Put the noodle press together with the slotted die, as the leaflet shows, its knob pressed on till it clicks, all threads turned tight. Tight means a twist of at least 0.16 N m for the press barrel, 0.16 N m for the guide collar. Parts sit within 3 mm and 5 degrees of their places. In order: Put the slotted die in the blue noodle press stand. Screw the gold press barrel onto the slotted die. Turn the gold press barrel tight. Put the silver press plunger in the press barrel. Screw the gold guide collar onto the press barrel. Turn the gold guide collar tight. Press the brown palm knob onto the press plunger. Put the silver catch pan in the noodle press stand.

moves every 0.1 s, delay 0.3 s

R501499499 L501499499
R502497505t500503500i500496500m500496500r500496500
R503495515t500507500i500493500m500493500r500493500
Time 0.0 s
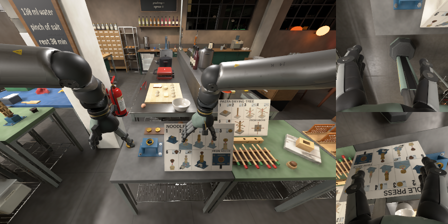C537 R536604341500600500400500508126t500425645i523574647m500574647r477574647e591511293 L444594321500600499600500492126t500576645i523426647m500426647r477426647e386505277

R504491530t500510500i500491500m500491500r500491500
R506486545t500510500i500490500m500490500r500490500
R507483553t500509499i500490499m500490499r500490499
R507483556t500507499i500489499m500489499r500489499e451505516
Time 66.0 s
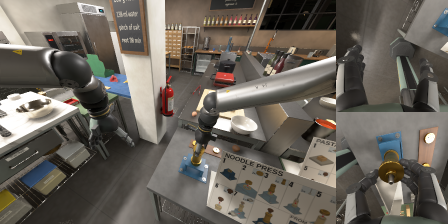C537 R541627340500600501549499587052t500463645i523525646m500533647r477524646e587512295 L444594321500600499600500492126t500576645i523426647m500426647r477426647e386505277

R501502499
R501502499
R501503499
R501504499500500500500
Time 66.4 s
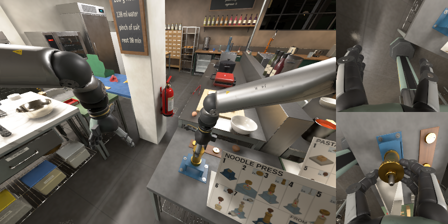C537 R541628340500600501549499587052t500463645i523525646m500533647r477524646e587513296 L444594321500600499600500492126t500576645i523426647m500426647r477426647e387505277

Rm500491498r500498500
hold
hold
hold
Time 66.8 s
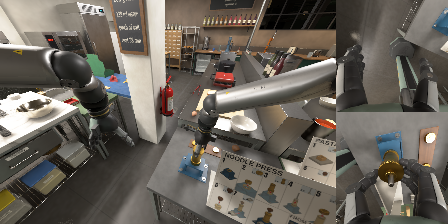C537 R541629340500600501549499587052t500463645i523525647m500533647r477524646e587513296 L444594321500600499600500492126t500576645i523426647m500426647r477426647e387505277

R500499499500512500500
R500499499500526500500e508513505
R500499498500541500500e515524507
R500499498500552500500e516527507
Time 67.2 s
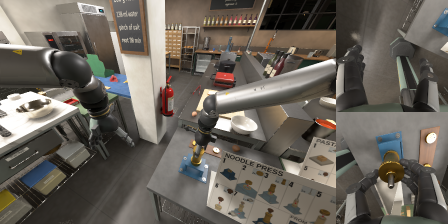C537 R541629340500600501559499580052t500463645i523525647m500533647r477525646e587514296 L444594321500600499600500492126t500576645i523426647m500426647r477426647e387505277

R500499499500558500500
R500499499500558500500
R500499499500557500500
R500499499500556500500
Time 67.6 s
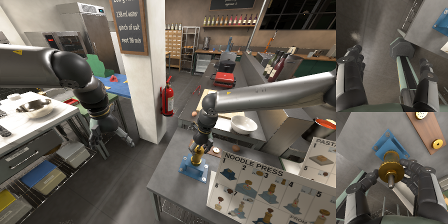C537 R541629340500600500597500526052t500463645i523525647m500533647r477525646e594523298 L444594321500600499600500492126t500576645i523426647m500426647r477426647e386505277

R500499499500558500500e503509502
R500499499499558500500e500505502
R500499499499557500500
R501499499500557500500
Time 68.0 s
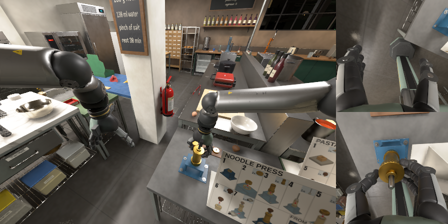C537 R541629340500600500575500434052t500463645i523525647m500533647r477525646e597529299 L444594321500600499600500492126t500576645i523426647m500426647r477426647e386505277

R501499499500557500500e503511502
R501499499499558500500e500503501
R501499499499558500500e500500500
R501499499499558500500
